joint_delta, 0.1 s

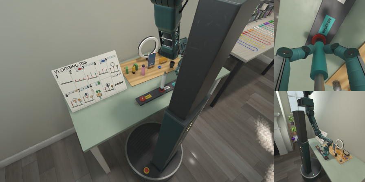R joints 78 20 58 -33 -100 -57, 99 -364 82, 0 -1 -100, 94 -34 0, 19, tips 0 -18 150, 15 9 150, -16 9 151. Torso joints 838. Base. Camera -230 463 846, 46 -47 -76, -72 -70 0

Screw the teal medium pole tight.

R530560402607424715485t500518490i476486484m524486484 B500500500
